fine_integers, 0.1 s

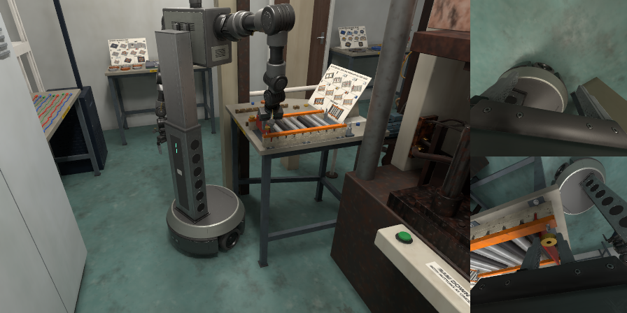R 39 -506 975, 27 38 -89, -81 58 0, 29. L -20 384 562, 0 0 -100, 98 17 0, 110. Base. Camera -1024 -1353 1549, 62 63 -48, 70 -71 -2
3876,-50604,97484,-12354,23949,2987,2904,-2023,38428,56162,20171,24072,-68,11000,0,0,0

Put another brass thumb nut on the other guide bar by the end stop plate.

3601,-50526,97229,-12467,23889,2987,2077,-1990,38425,56172,20175,24074,-66,11000,1,-1,-2
